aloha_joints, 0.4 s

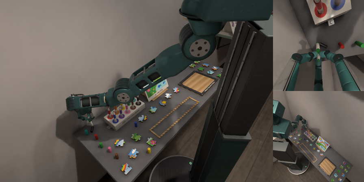R joints -2 45 36 -49 -82 -80, 616 -83 110, 7 -14 -99, -2 99 -14, 6, tips 0 -12 151, 9 5 152, -10 6 152. Torso joints 786. Base. Camera 204 564 873, 12 -76 -64, -99 -11 -7
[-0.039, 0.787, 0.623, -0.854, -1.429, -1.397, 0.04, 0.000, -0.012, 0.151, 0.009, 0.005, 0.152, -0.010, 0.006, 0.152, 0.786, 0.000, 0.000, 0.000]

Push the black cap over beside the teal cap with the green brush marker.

[-0.044, 0.804, 0.586, -0.855, -1.420, -1.379, 0.00, 0.000, 0.001, 0.145, -0.003, -0.006, 0.144, 0.002, -0.006, 0.143, 0.786, 0.000, 0.000, 0.000]
